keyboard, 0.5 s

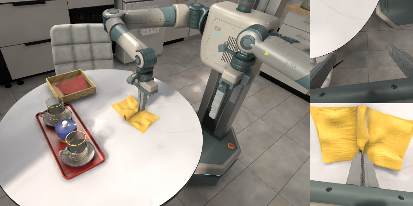R 8 661 739, 0 100 0, -69 0 72, 4. L 304 481 579, 0 100 0, 72 0 69, 128. Camera 1409, 7 64 76, 99 -11 0

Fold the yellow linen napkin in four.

R> a1 r5 w1 z23
